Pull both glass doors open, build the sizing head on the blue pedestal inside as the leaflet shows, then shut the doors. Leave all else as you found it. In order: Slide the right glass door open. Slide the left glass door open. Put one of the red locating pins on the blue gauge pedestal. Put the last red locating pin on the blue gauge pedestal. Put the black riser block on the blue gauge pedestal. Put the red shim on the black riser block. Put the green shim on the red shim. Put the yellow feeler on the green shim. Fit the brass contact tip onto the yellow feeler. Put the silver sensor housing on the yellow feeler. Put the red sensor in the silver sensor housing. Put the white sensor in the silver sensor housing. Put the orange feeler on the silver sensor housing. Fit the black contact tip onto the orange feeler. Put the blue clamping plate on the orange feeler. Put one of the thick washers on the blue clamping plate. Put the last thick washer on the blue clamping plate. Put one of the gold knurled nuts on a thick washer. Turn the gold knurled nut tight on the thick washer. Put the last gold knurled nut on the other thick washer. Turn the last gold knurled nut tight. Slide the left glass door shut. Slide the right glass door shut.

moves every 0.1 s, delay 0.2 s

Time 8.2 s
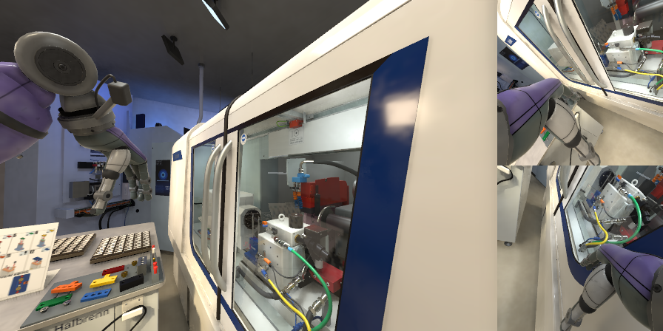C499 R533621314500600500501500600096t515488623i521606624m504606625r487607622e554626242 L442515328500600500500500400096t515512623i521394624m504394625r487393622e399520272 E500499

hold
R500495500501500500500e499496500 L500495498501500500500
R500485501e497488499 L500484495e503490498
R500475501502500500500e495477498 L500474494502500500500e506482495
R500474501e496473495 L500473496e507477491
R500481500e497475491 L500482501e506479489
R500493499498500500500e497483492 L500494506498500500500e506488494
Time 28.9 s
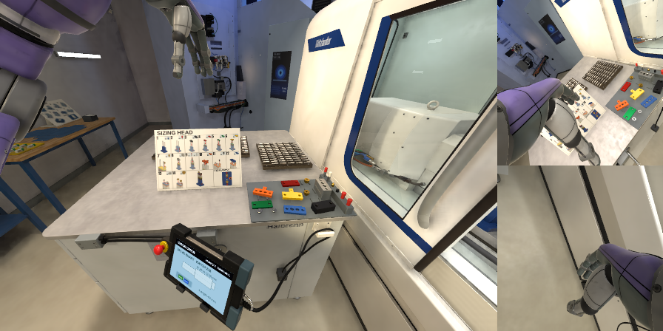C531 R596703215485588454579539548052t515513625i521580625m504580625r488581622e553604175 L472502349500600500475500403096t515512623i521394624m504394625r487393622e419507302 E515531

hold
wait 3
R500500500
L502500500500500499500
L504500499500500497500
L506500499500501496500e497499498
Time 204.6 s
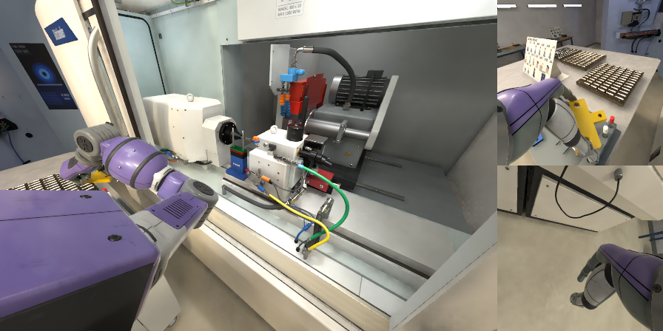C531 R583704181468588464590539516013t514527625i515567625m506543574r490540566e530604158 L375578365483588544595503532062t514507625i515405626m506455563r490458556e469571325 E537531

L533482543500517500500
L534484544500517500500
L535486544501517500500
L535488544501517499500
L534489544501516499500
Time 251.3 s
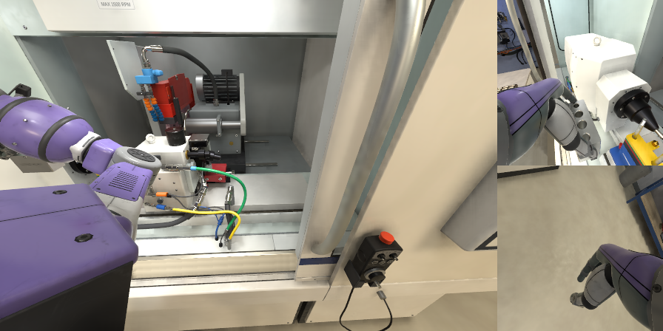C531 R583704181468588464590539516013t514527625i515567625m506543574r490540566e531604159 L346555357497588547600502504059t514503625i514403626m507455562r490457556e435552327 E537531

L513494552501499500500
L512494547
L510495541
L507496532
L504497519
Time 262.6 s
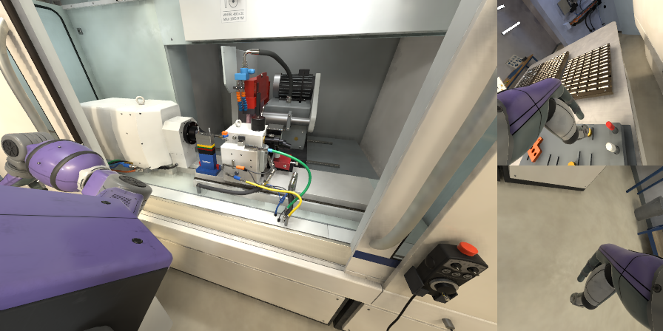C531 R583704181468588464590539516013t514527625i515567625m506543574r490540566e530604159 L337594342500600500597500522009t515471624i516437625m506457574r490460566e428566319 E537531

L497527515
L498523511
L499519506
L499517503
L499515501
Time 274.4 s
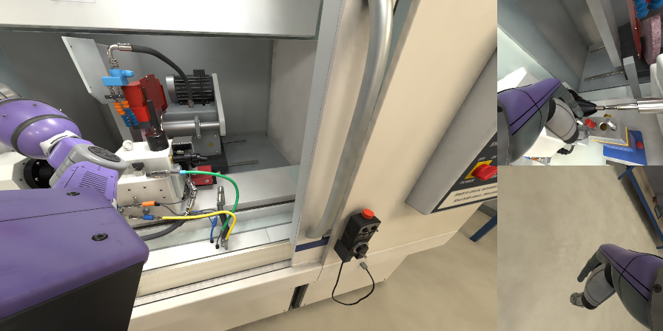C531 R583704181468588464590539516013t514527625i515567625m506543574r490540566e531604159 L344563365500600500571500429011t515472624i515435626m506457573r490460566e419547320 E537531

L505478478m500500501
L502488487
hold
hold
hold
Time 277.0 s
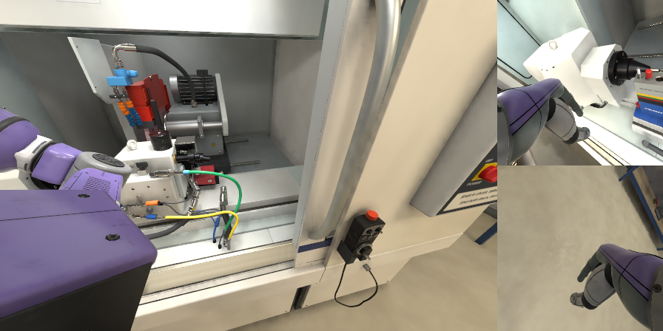C531 R583704181468588464590539516013t514527625i515567625m506543574r490540566e530604159 L341557315500600501595500470012t515473624i515434626m506457574r490460566e420552319 E537531

L494507452499479500500
L495508454499480499500
L495509457499480500500
L495510458499480500500
L495511460499480500500
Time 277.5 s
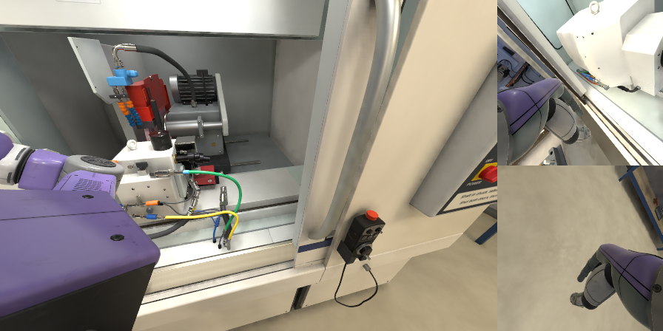C531 R583704181468588464590539516013t514527625i515567625m506543574r490540566e531604159 L338561291500600500600500505012t515473624i515434626m506457574r490460566e418552318 E537531

L495512459500480500500
L495515457500480500500
L494517454499479500500
L494520451499479500500
L494522449499480500500
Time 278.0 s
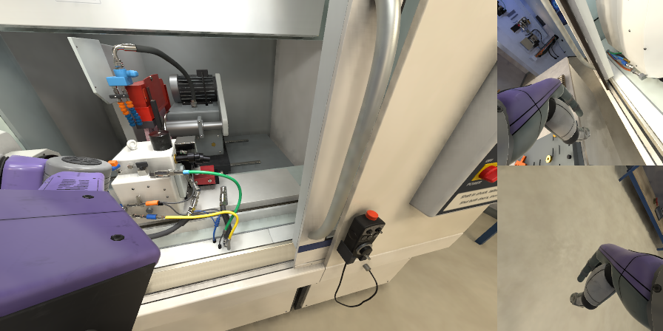C531 R583704181468588464590539516013t514527625i515567625m506543574r490540566e530604159 L336568269501600500591499540012t515473624i515434626m506457574r490460566e413550315 E537531

L494524447499481500500
L494525447499482501500
L494526446499482501500
L493527447500483500500
L493526450500484500500
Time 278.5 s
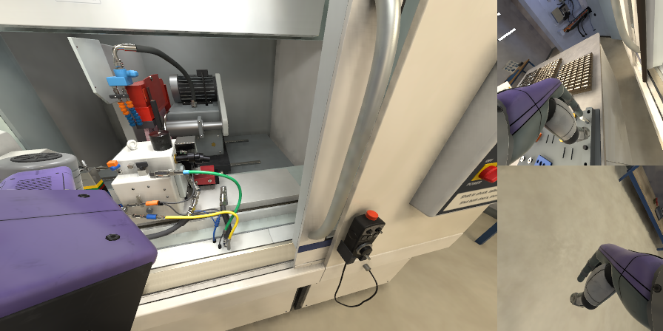C531 R583704181468588464590539516013t514527625i515567625m506543574r490540566e530604159 L333580242500600500573500568012t515473624i515434626m506457574r490460566e405544308 E537531

L494523456499487501500
L496520464499489501500
L497516472499490500500
L498508484
hold
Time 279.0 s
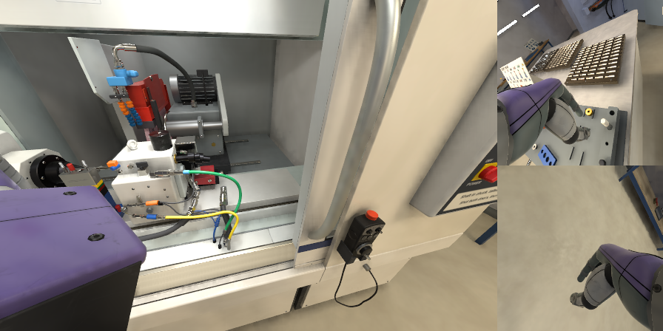C531 R583704181468588464590539516013t514527625i515567625m506543574r490540566e530604159 L330591221500600500555499583012t515473624i515434626m506457574r490460566e395536295 E537531

L499500500
hold
hold
L494512504
L488523508
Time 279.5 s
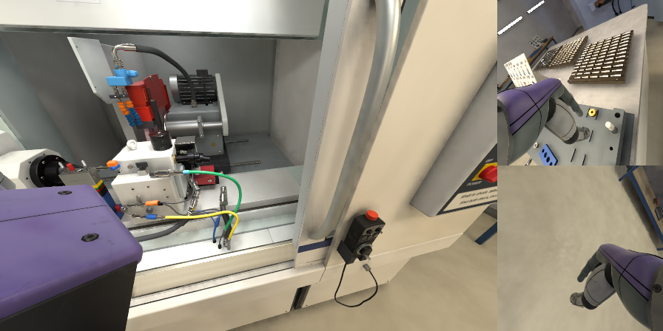C531 R583704181468588464590539516013t514527625i515567625m506543574r490540566e530604159 L330592219500600500554500584012t515473624i515434626m506457574r490460566e394535294 E537531

L486529510
L487527508500499501500
L491525506
L495520504
L498516502
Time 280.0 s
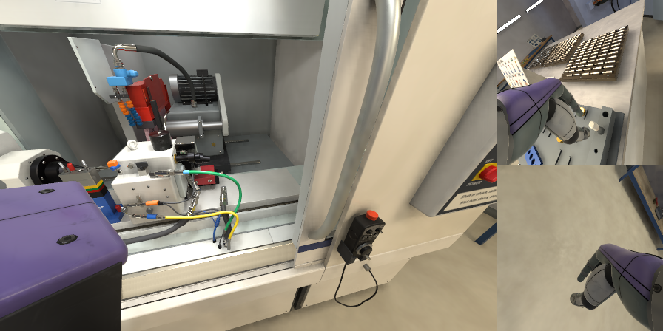C531 R583704181468588464590539516013t514527625i515567625m506543574r490540566e531604159 L324605223500600500553500585012t515473624i515434626m506457574r490460566e392536290 E537531

L499515501
L500510500
hold
hold
hold
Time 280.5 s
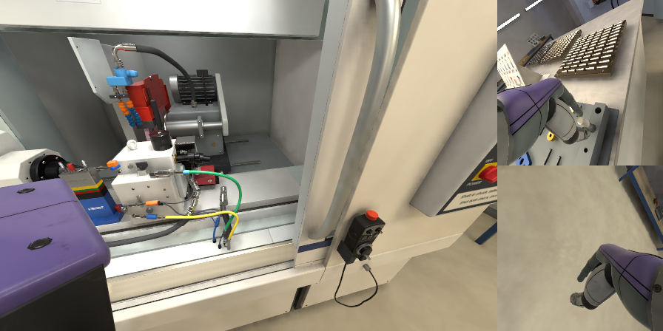C531 R583704181468588464590539516013t514527625i515567625m506543574r490540566e530604159 L324611224500600500553500585012t515473624i515434626m506457574r490460566e391536289 E537531

Lt500495500i500506500
hold
Lt500495500i500506500
Lt500495500i500507500
Lt500496500i501506500
Lt500499500i500503499
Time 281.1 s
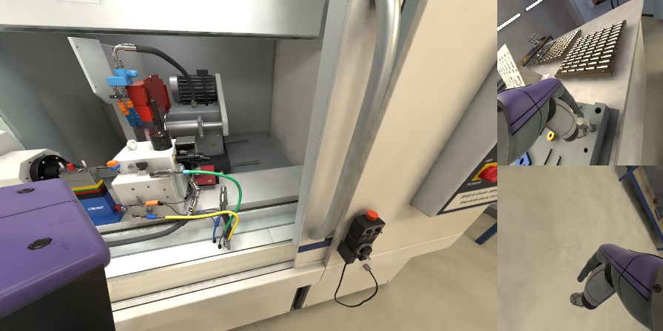C531 R583704181468588464590539516013t514527625i515567625m506543574r490540566e530604159 L324611224500600500553500585004t515467625i515440626m506457574r490460566e391536289 E537531

Lt501495498i501506497m500500499r500500499
Lt502490496i502510496m500500497r500500497
Lt502489496
Lt501489497m500500497r500500497
Li501510497m500500497r500500497
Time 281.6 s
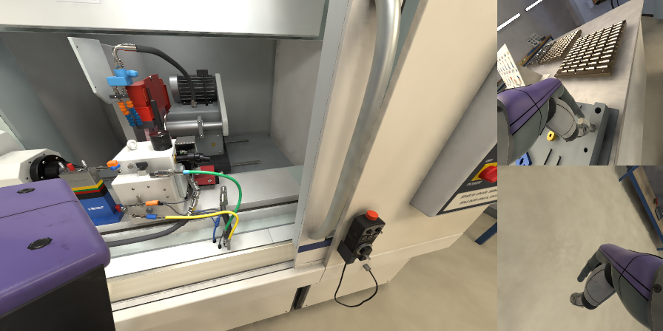C531 R583704181468588464590539516013t514527625i515567625m506543574r490540566e531604159 L324611224500600500553500585002t515467624i516442625m506457572r490460564e391536289 E537531

Lm500500497
Lm500500497r500500497
L500494500
L500484500m500500497r500499497
L500475500
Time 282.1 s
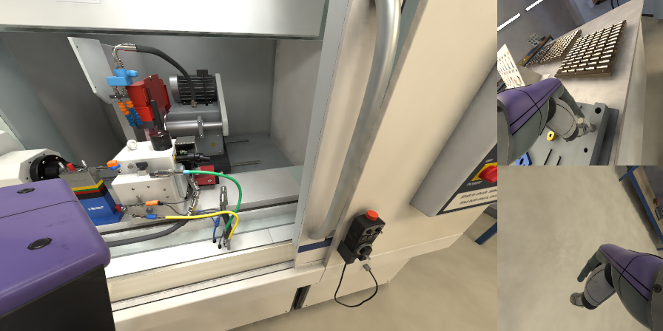C531 R583704181468588464590539516013t514527625i515567625m506543574r490540566e531604159 L324610224500600500553500585002t515466624i516442626m506456568r490460560e392536289 E537531

L500470500m500500497r500499498
L500464504500502500500
L502458510500504500500m500500497r500499499
L504456522500508500500
L507461536500513499500
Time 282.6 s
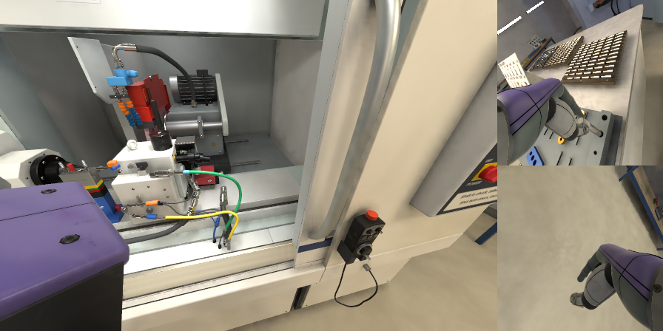C531 R583704181468588464590539516013t514527625i515567625m506543574r490540566e531604159 L324594226499600500555501583002t515466624i516442626m506456564r490458557e394536294 E537531

L508466546500516499500m500499499r499499499
L508469549500517499500e521512526
L508469549501517500500e520508523
L509470549501517499500e518508519
L510471550501517499500
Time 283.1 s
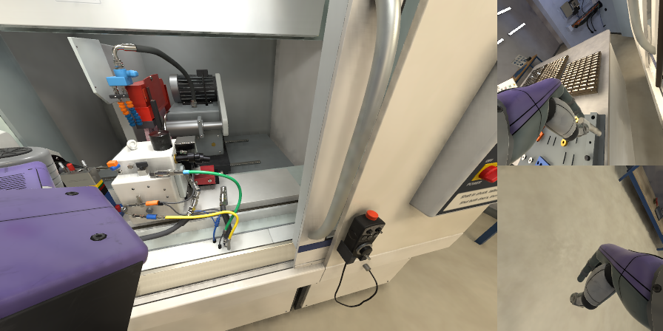C531 R584704181468588464590539516013t514527625i515567625m506543574r490540566e531604159 L327577245500600499573501568002t515466624i516442626m506455563r489457556e402541305 E537531

L509472551500518499500
L509474551501518500500
L509475551501518500500
L509477551501518499500
L509479551500519499500
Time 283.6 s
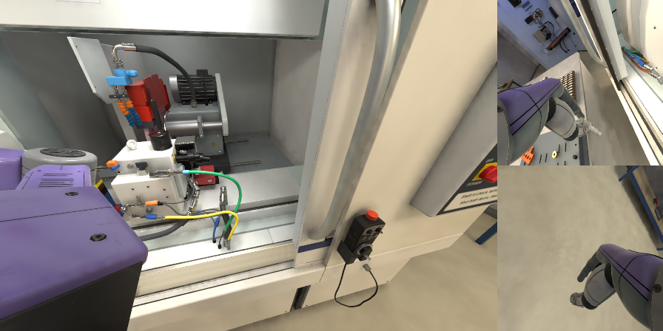C531 R583704181468588464590539516013t514527625i515567625m506543574r490540566e530604159 L332561273499600500592501539002t515466624i516442626m506455562r489457556e413546315 E537531

L509481551500520499500
L509483550501520500500
L509485548501520500500
L508487547501520500500
L507489546501519499500
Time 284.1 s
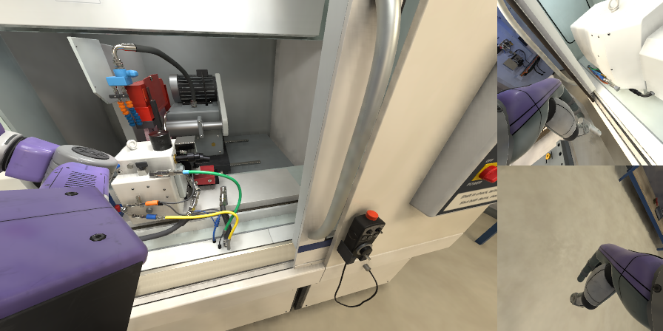C531 R583704181468588464590539516013t514527625i515567625m506543574r490540566e530604159 L337552300500600499600500505002t515466624i516442626m506455562r489457556e417547318 E537531

L508490548501519499500
L509491550501519500500
L510491553501520500500e502499501
L510492556501520500500
L509493555501519500500
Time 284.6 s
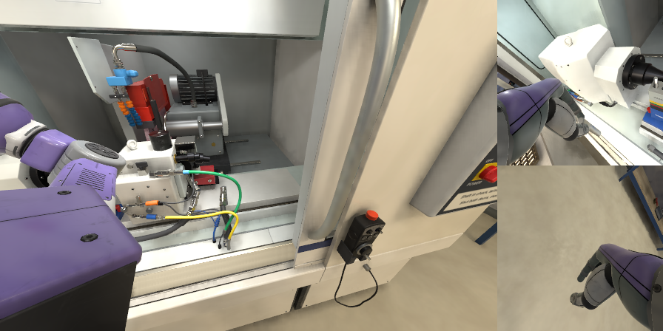C531 R583704181468588464590539516013t514527625i515567625m506543574r490540566e530604159 L342547325500600499596500470002t515466624i516442626m506455562r489457556e419546320 E537531

L509493557501519500500
L510493557501518500500
L509494556501517500500
L508496552501515500500
L507496545501513500500
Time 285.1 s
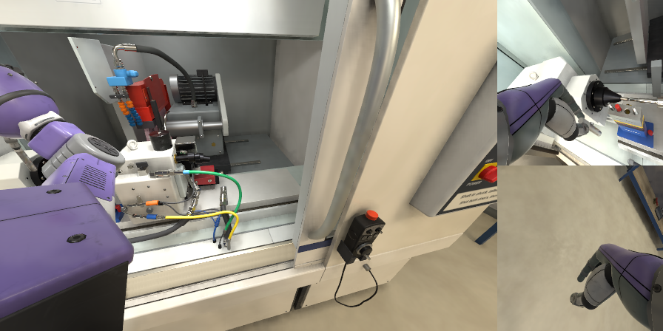C531 R583704181468588464590539516013t514527625i515567625m506543574r490540566e531604159 L347543354500600499581499441002t515466624i516442626m506455562r489457556e419541320 E537531

L506497536502511500500
L503498523502508500500
L500499511
hold
hold
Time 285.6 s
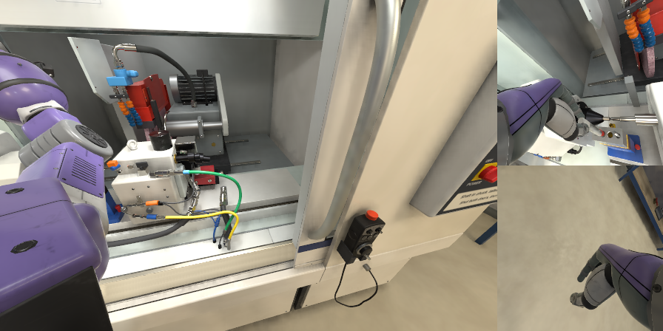C531 R583704181468588464590539516013t514527625i515567625m506543574r490540566e531604159 L350542370500600499570499428002t515466624i516442626m506455562r489457556e416535318 E537531

hold
L501510502
L502520503501500500500
L503527504
L502527503
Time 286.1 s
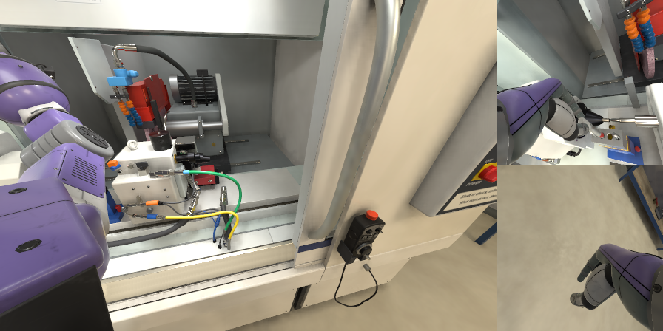C531 R583704181468588464590539516013t514527625i515567625m506543574r490540566e531604159 L350546371500600500570500428002t515466624i516442626m506455562r489457556e418538320 E537531

L502525503500500501500
L501518502
L501510501
L500503500500500500500
hold
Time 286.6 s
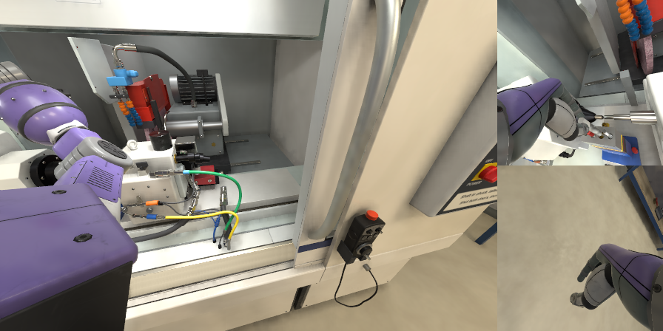C531 R583704181468588464590539516013t514527625i515567625m506543574r490540566e531604159 L351557372499600501570501428002t515466624i516442626m506455562r489457556e422545322 E537531

hold
L501500499
L501502499500500499500
L501504499
L500505499
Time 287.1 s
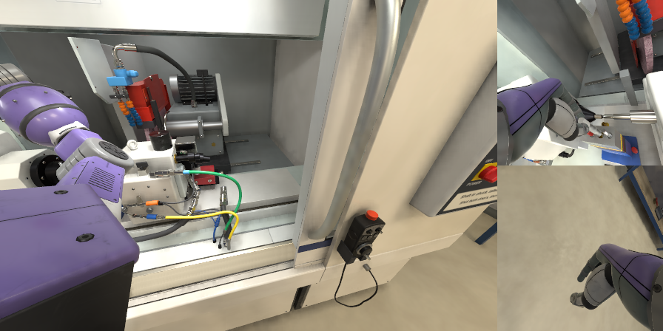C531 R583704181468588464590539516013t514527625i515567625m506543574r490540566e531604159 L351557372500600501570501428002t515466624i516442626m506455562r489457556e422546322 E537531

L500505500
L500504500
L500504500
L500505500
L500504500t500490497
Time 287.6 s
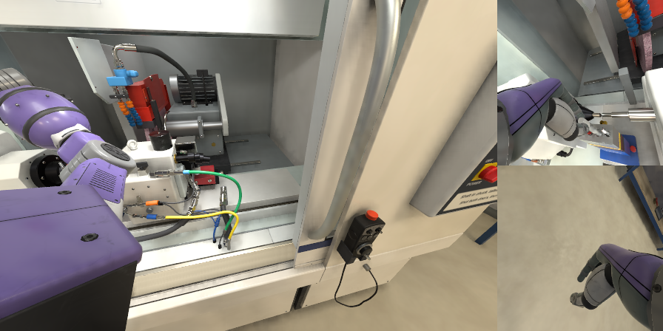C531 R583704181468588464590539516013t514527625i515567625m506543574r490540566e531604159 L351560371500600501570501428002t515466624i516442626m506455562r489457556e423547322 E537531

hold
hold
hold
L500511500
L500521500
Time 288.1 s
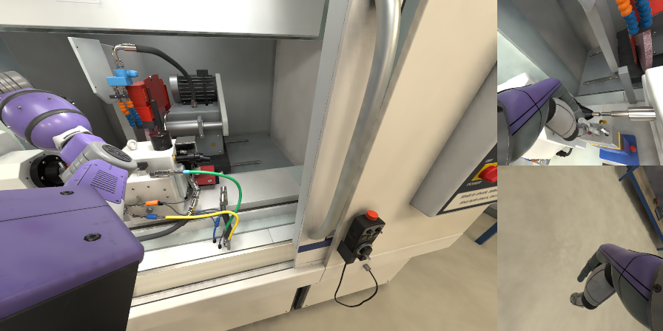C531 R583704181468588464590539516013t514527625i515567625m506543574r490540566e531604159 L351561371500600501570501428002t515466624i516442626m506455562r489457556e423548322 E537531

L500525500
L500521500
L500517500
L500512500
L500506500
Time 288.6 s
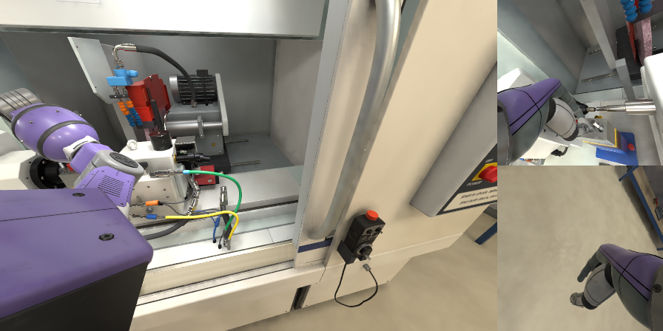C531 R583704181468588464590539516013t514527625i515567625m506543574r490540566e531604159 L351571371501600501570501428002t515466624i516442626m506455562r489457556e426553322 E537531

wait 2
Lt500493498i501508497
Lt500498499i500503499
Lt500501500i500499500
Lt500501500i500499500
Lt500501500i500498500
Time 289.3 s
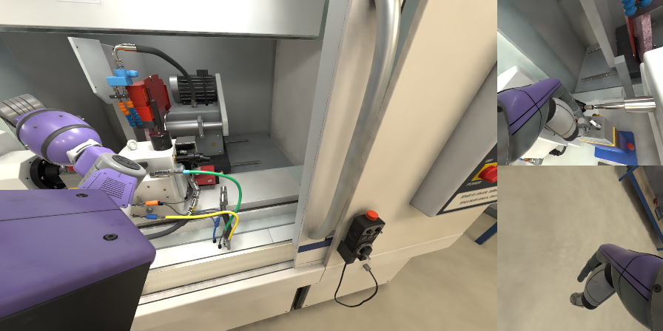C531 R583704181468588464590539516013t514527625i515567625m506543574r490540566e531604159 L351573372500600501570501428004t515467624i516442626m506455563r489457556e426554322 E537531

Lt500502500i500498500
Lt500505500i499494500m500500502r500501502
Lt500504500r500501505
Lt500501500m500501507
Lm500501504r501501505
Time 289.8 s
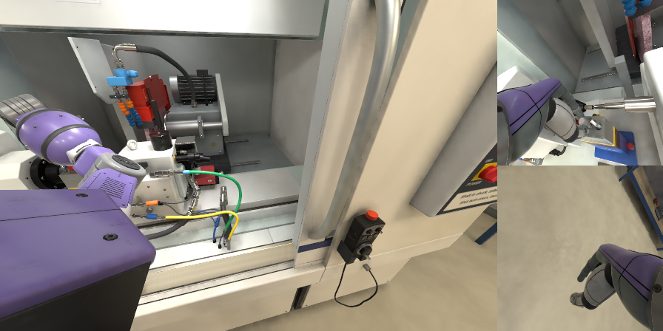C531 R583704181468588464590539516013t514527625i515567625m506543574r490540566e531604159 L351573372500600501570501428010t515471624i515437626m506455563r489457557e426554322 E537531

Lm500501507r501501505
Lm500500505
L501498499m500500505r500501503
L501486496
L502472491501500500500
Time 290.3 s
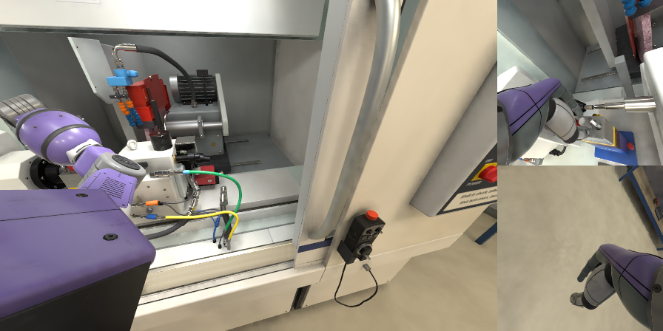C531 R583704181468588464590539516013t514527625i515567625m506543574r490540566e531604159 L351573371500600501570501428011t515471624i515434626m506457572r490459564e426554322 E537531

L504464480m500500501
L507465472
L506470472
L505477477
L503487487
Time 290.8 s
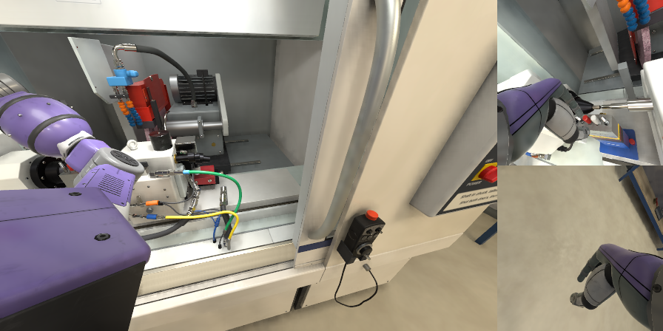C531 R583704181468588464590539516013t514527625i515567625m506543574r490540566e531604159 L353558363500600502570502429011t515471624i515434626m507457574r490460566e426551323 E537531

hold
hold
hold
B498498505
B494493519
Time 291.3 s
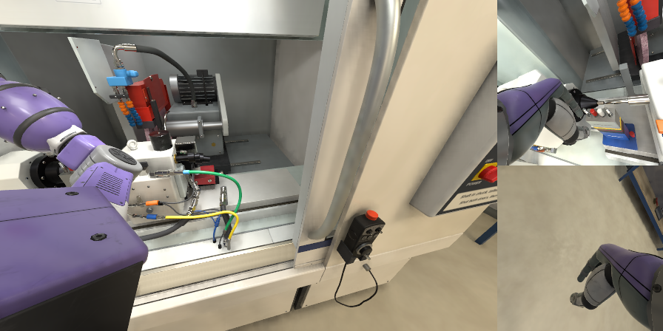C531 R583704181468588464590539516013t514527625i515567625m506543574r490540566e531604159 L354554358500600502570501428011t515471624i515434626m507457574r490460566e425550323 E537531

B490487538
B486482551
B485482552
B488485541
B494492523
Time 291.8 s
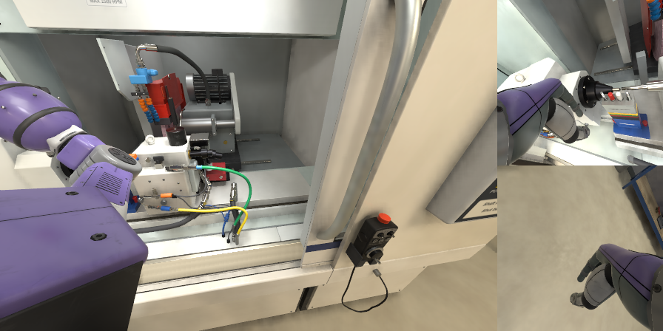C531 R583704181468588464591539516013t514527625i515567625m506543574r490540566e532604158 L354554358501600502570501429011t515471624i515434626m507457574r490460566e423550320 E537531

hold
hold
hold
hold
hold
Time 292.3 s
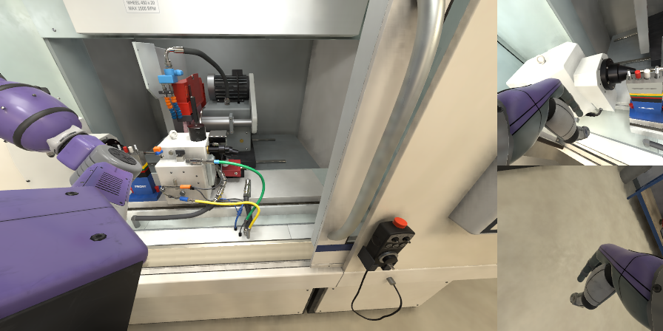C532 R583704181468588464590539516013t514527625i515567625m506543574r490540566e531604158 L354554358501600502570501428011t515471624i515434626m507457574r490460566e425550322 E537531

hold
hold
hold
hold
L498501484501495500500t500501500
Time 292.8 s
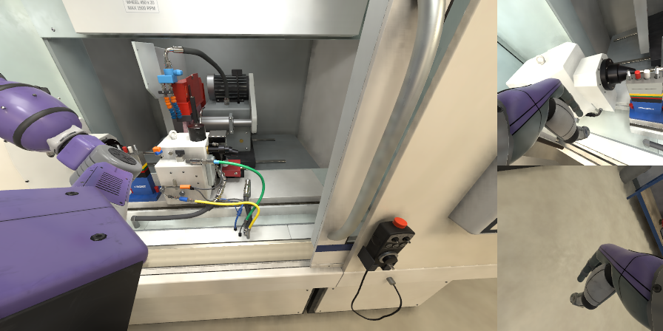C531 R583704181468588464590539516013t514527625i515567625m506543574r490540566e531604159 L354554358500600502570501428011t515471624i515434626m507457574r490460566e425550323 E537531

L496502467502489500500t500507500i500495499
L495503452502486501500t500512500i500489499
L494504444502484501500t500516500i500484500
L493505440503483500500t500517500i500482500
L493505440503482500500t500518500i500483500
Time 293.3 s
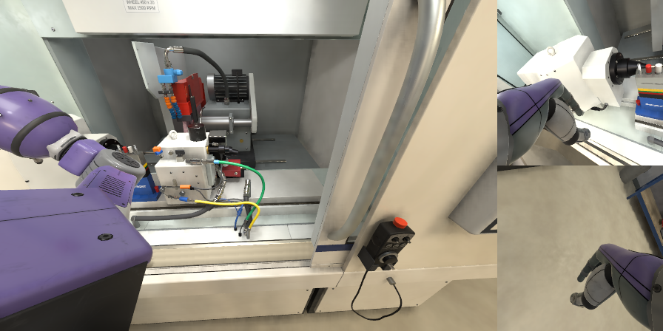C531 R583704181468588464590539516013t514527625i515567625m506543574r490540566e531604159 L352555344499600505580504440023t515479624i515427625m507457574r490460566e427554323 E537531

L493506439502481500500t500518500i500483500
L493506440502482500500t500517499i500488500
L492507440502482500500i500490499
L492508439502481501500
L492509441502480501500
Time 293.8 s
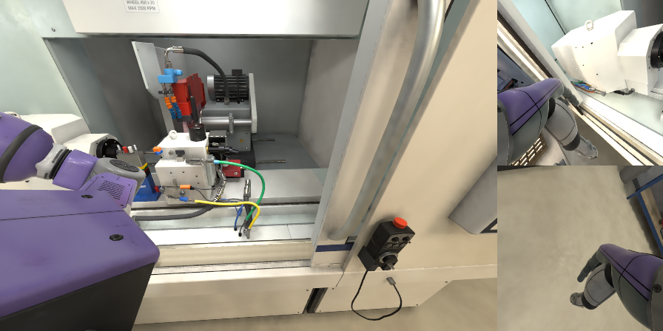C531 R583704181468588464590539516013t514527625i515567625m506543574r490540566e530604159 L349557314496599511594507468063t514507624i515401625m506457574r490460566e425556321 E537531

L492509442502481501500
L492510441503481500500
L492512442503481500500
L491513443503480501500
L491514444502480501500
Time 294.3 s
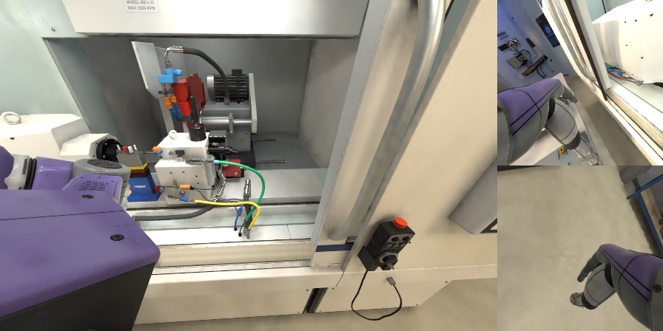C531 R583704181468588464590539516013t514527625i515567625m506543574r490540566e531604159 L344562284491599514600509502068t514510624i515397624m506457574r490460566e418553318 E537531

L492515443502480501500
L493517443502480500500
L495519445503481501500
L496521445503481501500
L499523445502481501500
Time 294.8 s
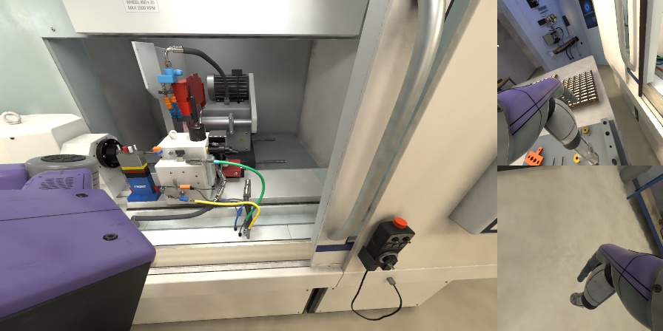C531 R583704181468588464590539516013t514527625i515567625m506543574r490540566e531604159 L340570255485598515593509536068t514510624i515397624m506457574r490460566e408546311 E537531

L500525446502482500500
L502526447502483501500
L503526447502483501500
L505528448502483501500
L507529448502484500500
